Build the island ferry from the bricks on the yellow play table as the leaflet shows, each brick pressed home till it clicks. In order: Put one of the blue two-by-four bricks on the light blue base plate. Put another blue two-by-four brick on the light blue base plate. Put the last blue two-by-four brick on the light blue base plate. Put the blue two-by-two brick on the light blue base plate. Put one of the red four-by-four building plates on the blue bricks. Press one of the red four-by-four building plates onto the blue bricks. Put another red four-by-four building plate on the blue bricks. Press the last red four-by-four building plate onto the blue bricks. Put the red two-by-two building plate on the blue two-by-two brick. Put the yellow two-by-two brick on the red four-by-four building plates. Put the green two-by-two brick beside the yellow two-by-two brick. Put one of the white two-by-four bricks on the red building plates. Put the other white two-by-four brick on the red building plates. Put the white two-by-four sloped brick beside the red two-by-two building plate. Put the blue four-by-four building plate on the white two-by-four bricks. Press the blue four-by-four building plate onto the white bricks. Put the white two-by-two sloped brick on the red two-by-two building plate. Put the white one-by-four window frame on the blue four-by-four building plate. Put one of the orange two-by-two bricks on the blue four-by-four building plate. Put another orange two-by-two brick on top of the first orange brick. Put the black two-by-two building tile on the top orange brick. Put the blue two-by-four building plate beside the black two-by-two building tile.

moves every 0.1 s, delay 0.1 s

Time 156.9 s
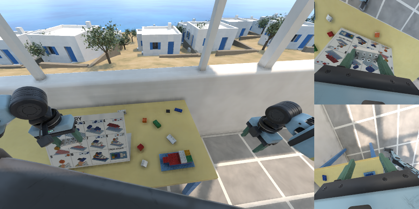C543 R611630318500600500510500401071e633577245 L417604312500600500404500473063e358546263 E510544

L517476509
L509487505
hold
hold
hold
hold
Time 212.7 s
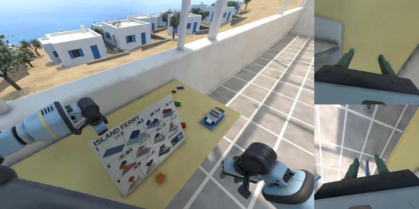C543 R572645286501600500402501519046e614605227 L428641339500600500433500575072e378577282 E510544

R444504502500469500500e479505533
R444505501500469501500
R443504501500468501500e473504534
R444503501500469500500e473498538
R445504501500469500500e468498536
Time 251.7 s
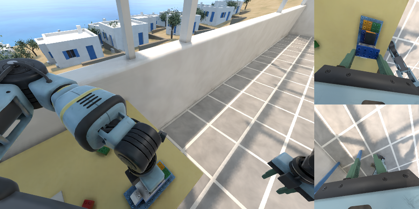C543 R604624276501600500542500409039e641561209 L491609279500600500566500424063e423538311 E510544

hold
hold
L501505500
L502511500
L501512500
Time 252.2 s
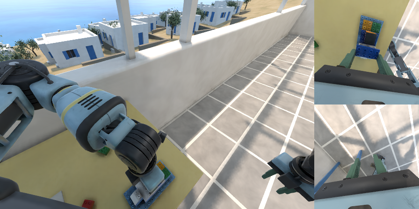C543 R604624276501600500542500409039e641561209 L492611279500600500566500425063e424540311 E510544

L500509500
L501505500500500499500
L501504500
L501504500
L502504501
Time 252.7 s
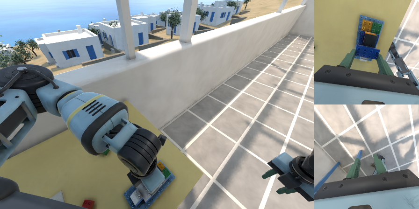C543 R604624276501600500542500409039e641561209 L492614279501600500566499425063e424542311 E510544

L501502502
hold
L499501501
L498500500
L498500500
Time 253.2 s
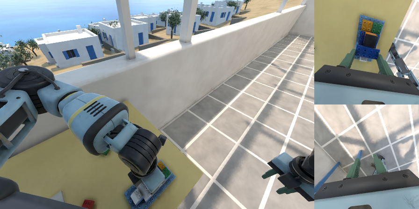C543 R604624276501600500542500409039e641561209 L492615280501600500566499425063e423543311 E510544

hold
L500504499
L500509499
L500509499
hold
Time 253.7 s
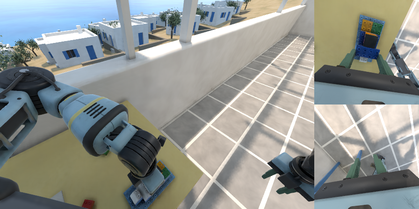C543 R604624276501600500542500409039e641561209 L492616280501600500566500425063e424544311 E510544

hold
R500500500 L500503499
L500501499499500500510
L500500499499500500509
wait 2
L500497500
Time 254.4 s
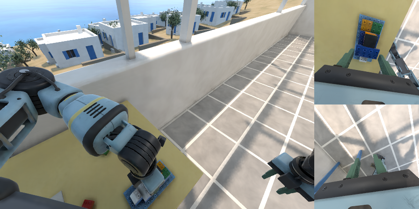C543 R604624276501600500542500409039e641561209 L492616279501600499566499425072e423544311 E510544

L500483500
L498468501
L484464506e477473494
L469467511500500501500
L462469513
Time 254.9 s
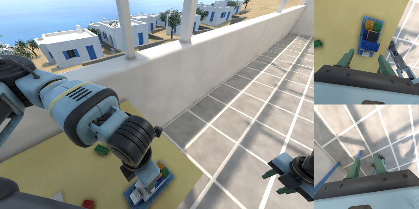C543 R604624276501600500542500409039e641561209 L485601282501600499566499425072e414534309 E510544

L464472513
L478482508
L492494503
hold
hold
